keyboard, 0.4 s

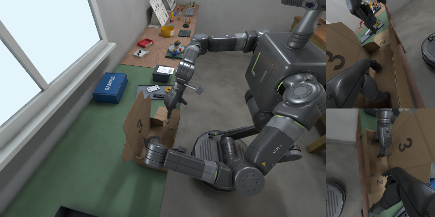R 69 574 502, 26 94 20, -77 33 -55, 72, tips 15 -12 123, 15 105 124, 6 44 74, -9 41 66, -21 39 59. L -32 672 322, -3 100 0, 14 0 -99, 69, tips 15 -6 124, 24 -91 125, 7 -90 125, -10 -41 60, -21 -40 54. Base. Camera 1489, 0 74 67, 100 0 0

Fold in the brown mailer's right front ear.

R> d65 f11 w16 L> z3 thumb 0 1 0 ring 0 1 3 little 0 1 4
